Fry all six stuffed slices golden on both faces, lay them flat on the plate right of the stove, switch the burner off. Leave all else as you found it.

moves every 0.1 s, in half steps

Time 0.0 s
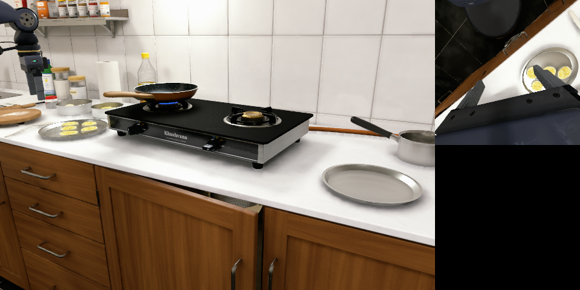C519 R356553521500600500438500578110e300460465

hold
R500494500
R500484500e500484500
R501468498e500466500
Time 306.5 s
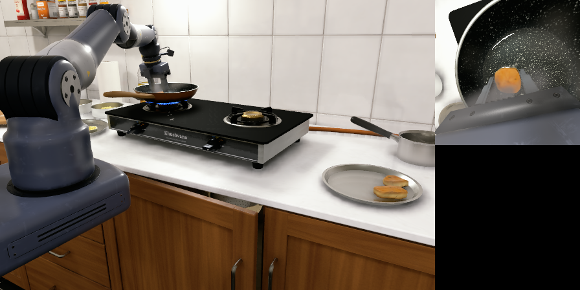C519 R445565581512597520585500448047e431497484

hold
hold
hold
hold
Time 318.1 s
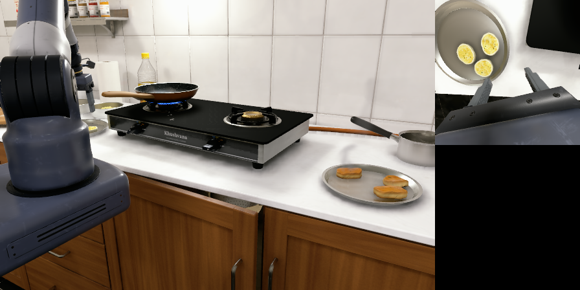C519 R377573546503599514599500484074e400472468

R416560534500482500500
R428550529500484500500
R450534521501488503500
R468520513501494503500
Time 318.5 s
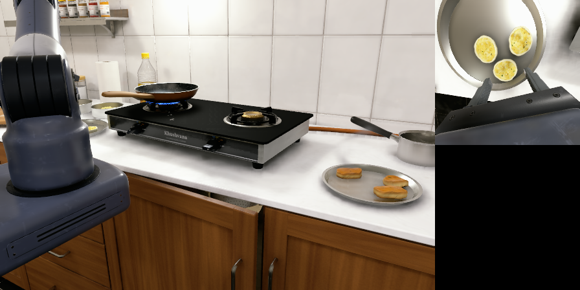C519 R361585553501599514600500496074e391489474

R486506506502498501500
hold
hold
hold
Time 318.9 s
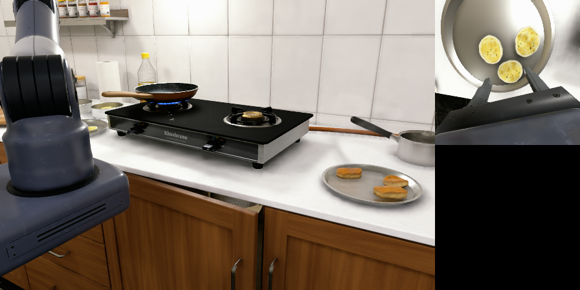C519 R359586554500599514600500497074e390491475

hold
hold
R505500496
R506500497
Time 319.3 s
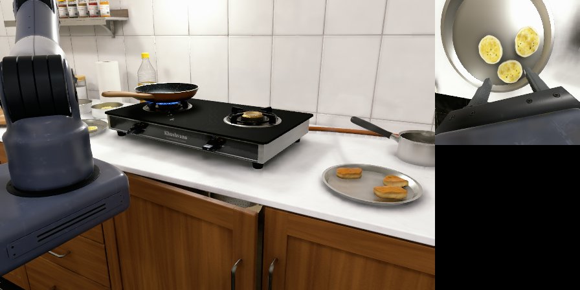C519 R359586554500599514600500497074e390491475

hold
hold
hold
R501504498
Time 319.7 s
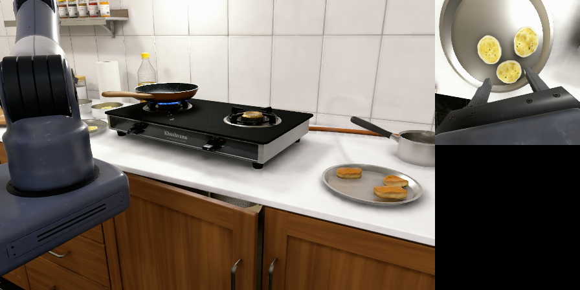C519 R359586554500599514600500497074e391491475

R503512499
R504524502
R504532502
R502534501
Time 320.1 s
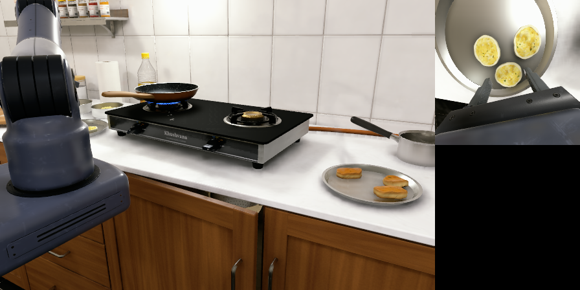C519 R360591554500599514600500497074e390494476

R503530499
R503524499
R501514498
hold
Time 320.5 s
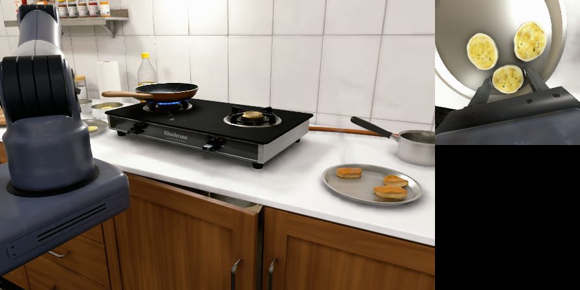C519 R360597554500599514600500497074e390498477

hold
R501500498500500500473
hold
hold
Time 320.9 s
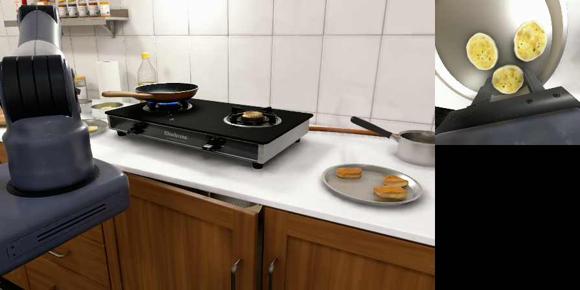C519 R360597554501599514600500497060e390498477

hold
hold
hold
hold
